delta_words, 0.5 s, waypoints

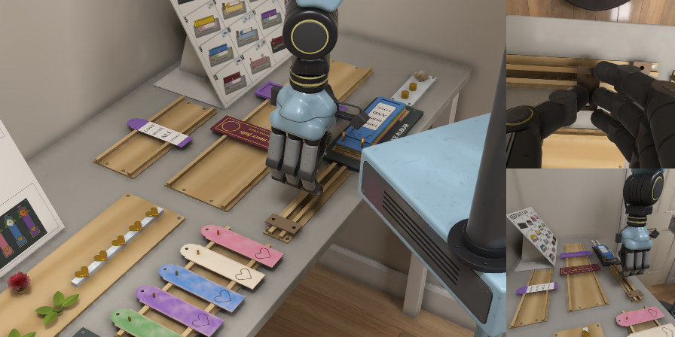R 82 783 1035, 0 100 -1, -54 0 -84, 3, tips 0 -14 176, 30 12 178, 0 12 178, -30 12 179. Camera 853, 0 60 80, 100 1 0

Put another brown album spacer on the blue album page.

R right 69 up 11 away 107 tipaway 0 close 3t500508496i500497499m500498500r500496498
